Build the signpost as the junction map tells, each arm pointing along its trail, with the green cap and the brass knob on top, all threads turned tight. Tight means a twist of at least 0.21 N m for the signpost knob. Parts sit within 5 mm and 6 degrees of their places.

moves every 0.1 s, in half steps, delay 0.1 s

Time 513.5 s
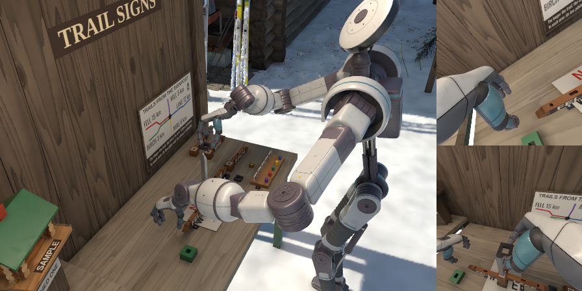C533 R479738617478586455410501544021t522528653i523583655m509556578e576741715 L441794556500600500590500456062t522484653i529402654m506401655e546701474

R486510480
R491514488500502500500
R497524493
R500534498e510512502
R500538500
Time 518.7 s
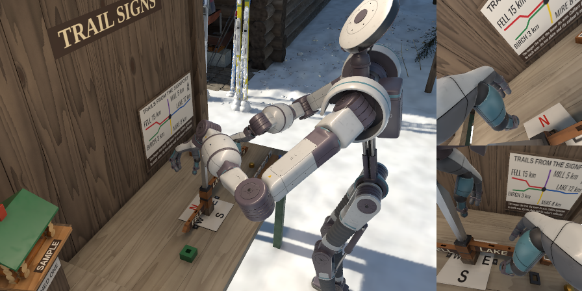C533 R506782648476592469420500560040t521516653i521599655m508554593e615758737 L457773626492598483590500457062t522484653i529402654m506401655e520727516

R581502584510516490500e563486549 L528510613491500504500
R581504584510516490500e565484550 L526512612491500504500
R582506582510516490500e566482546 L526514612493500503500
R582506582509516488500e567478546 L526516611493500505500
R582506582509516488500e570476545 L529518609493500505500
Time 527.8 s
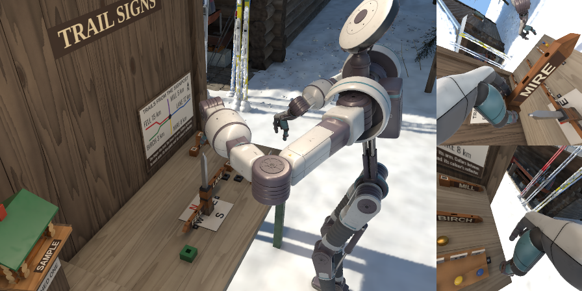C533 R578795723500600500459500591040t521516653i521599655m508554593e679728770 L480729613459590517462500408038t522472653i530414655m506414654e535681480

L495520468498512498500
L496520489498506498500
hold
hold
hold
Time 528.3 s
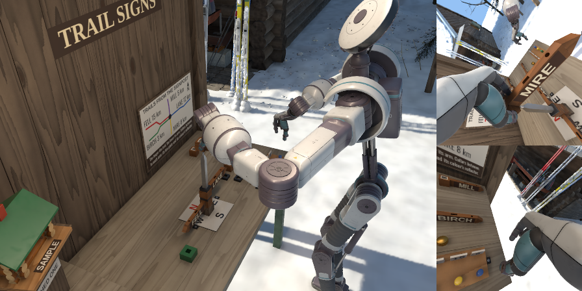C533 R578795724500600500459500591040t521516653i521599655m508554593e679728770 L480732610461590519457500410038t522472653i530414655m506414654e537681478

hold
hold
L502518500498504498500
L504536501499508496500
L502546500499506496500
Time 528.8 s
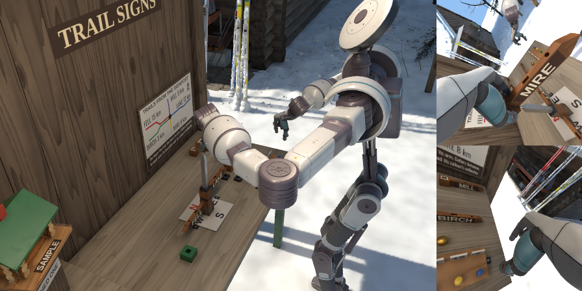C533 R578795723500600500459500591040t521516653i521599655m508554593e679728770 L480735610462591519454500411038t522472653i530414655m506414654e536682478

L500542500
L500538500
L502534500
L502528500
L500522500
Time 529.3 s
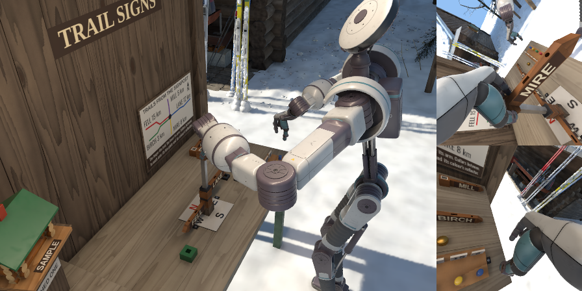C533 R578795723500600500459500591040t521516653i521599655m508554593e679728770 L480745610463591519454500411038t522472653i530414655m506414654e536685479

L500522500
L500526500
L500532500
L500536500e497502503
L500546500
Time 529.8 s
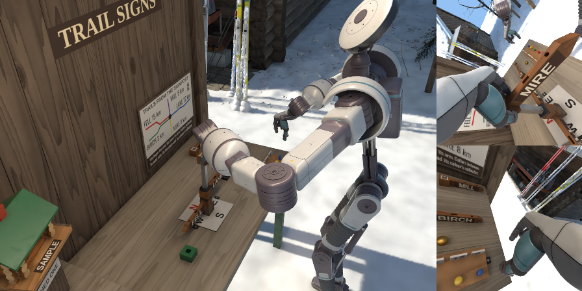C533 R578795723500600500459500591040t521516653i521599655m508554593e679728770 L480752610463591519454500411038t522472653i530414655m506414654e536686479

L500552500
L500566498
L500574498
L500588500
L502594500
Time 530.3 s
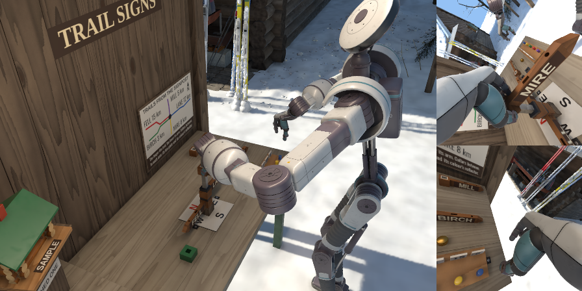C533 R578795723500600500459500591040t521516653i521599655m508554593e679728770 L480770610463591520454500411038t522472653i530414655m506414654e534691481

L502582500e489520514
L500562500
L500542500
L502528500
L502516498
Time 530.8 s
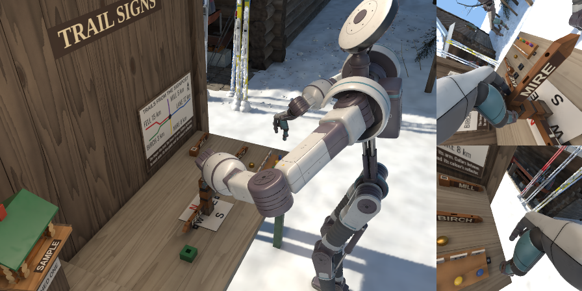C533 R578795724500600500459500591040t521516653i521599655m508554593e679728770 L481785610463591520454500411038t522473653i530414655m506414654e533695484

L500510498
hold
hold
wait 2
R491500496500494502500t500501500i500499500 Lt501484497i500510498m500506499
R484502490497486503500t500505500i500495500m500500499 L500504500t501500500i500501500m500501500
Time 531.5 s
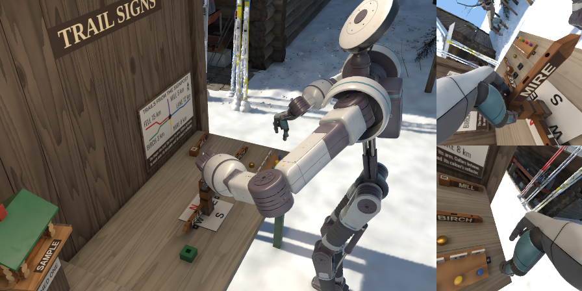C533 R577795723500600500458500591040t521516653i521599655m508554593e679728770 L481785610463591520454500411038t522473653i530414655m506414654e533695484

R475506484497478505500t500501500i500499500m500500501 Lt500501500i500499500m500499500
R468506478497472505500t500504500i500496500m500500499
R463508475496466507500t500499500i500501500m500500501 Lt500499500i500499500m500499500
R461508473494462507500t500500499 L498498498t501500500i500499500m500499500
R461510473494462509500t500499500 L498498498t500504500i500495500m500495500
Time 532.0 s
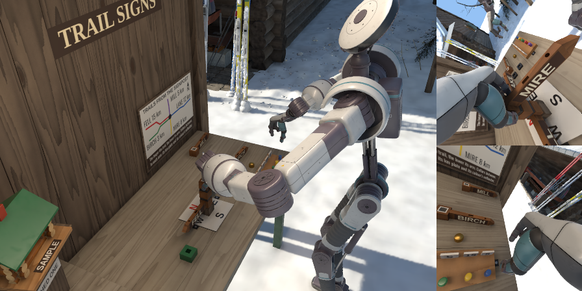C533 R570797718496600497439500579036t521519653i521596655m509554593e679728770 L481786610463591520454500411042t522475653i530412655m506412655e532696484

R459508472492462508500e499484506 Lt500508500i500490500m500490500
R459510472492462508500e494484507 Lt500509500i500488500m500488500
R457510474492462506500 L500498500t500506500i500493500m500493500
R459514472490462506500 L507492495t500502500
R457510474490462506500 L516478491
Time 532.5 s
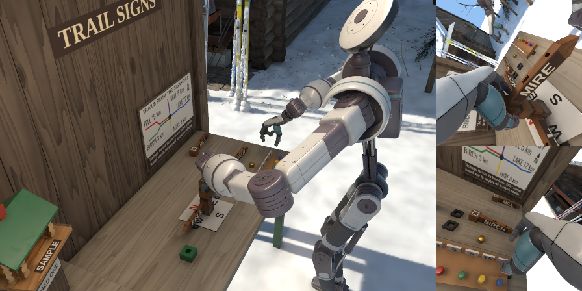C533 R560800710494599489416500554037t521518653i521597655m509554593e677726771 L481786609464591519454500411063t522484653i530401655m506401655e533695483

R459510474490462506500 L530460484
R459510472491462504500 L542450479
R459512472489462504500 L538458478498490498500
R457512472489462504500 L531478480497480495500
R457514474489462502500 L529488480498472491500
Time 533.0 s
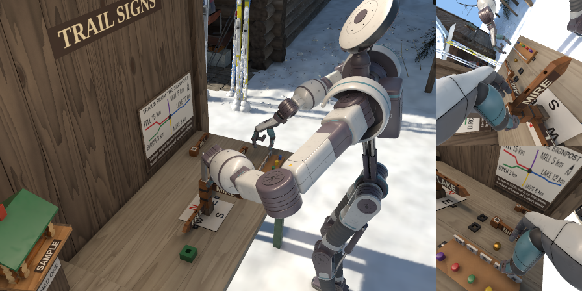C533 R549803703496598479403501523037t521518653i521597655m509554593e670726772 L489776605463591517458500409063t522484653i530401655m506401655e540689476

R455512473489462502500 L532486475498466491500
R455510473489462502500e441488507 L535484471498462489500
R457512472490462500500 L534484467498460489500
R457512474490462500500 L529484463498460489500
R455514473490462498500 L525484461500460490500
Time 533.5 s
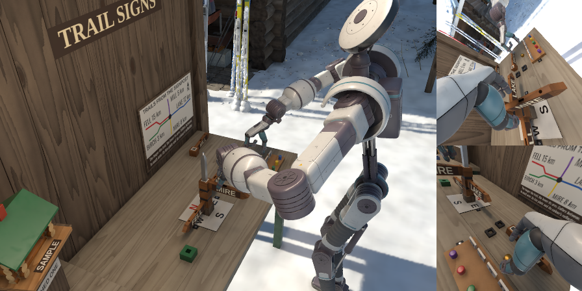C533 R538806695505595471401501486037t521518653i521597655m509554593e655724773 L498772596468595502492500400063t522484653i530401655m506401655e549684469

R455514473490462498500 L518484459500460490500
R455516471490462498500 L506486454500460490500
R457516472492462498500 L492492453502460490500
R457516472493462496500 L479498456502460490500
R457516472493462494500e419522469 L467508464502460490500
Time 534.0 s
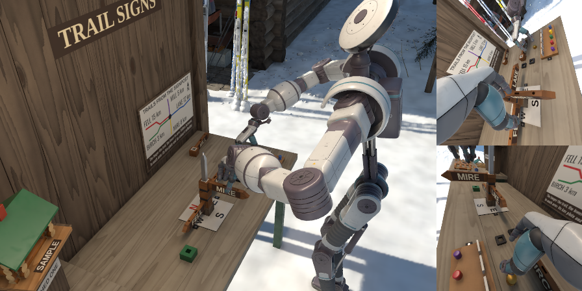C533 R528810688516593467410500457037t521518653i521597655m509554593e635725769 L499769586476597494524500403063t522484653i530401655m506401655e557679463

R455518471491462494500e416526462 L460516470504462491500
R455518473493462494500 L456522478504462491500
R457522472493462494500 L455526482504460491500
R457522472493462494500 L458530488506460493500
R460524470495464495500 L461534491506460493500
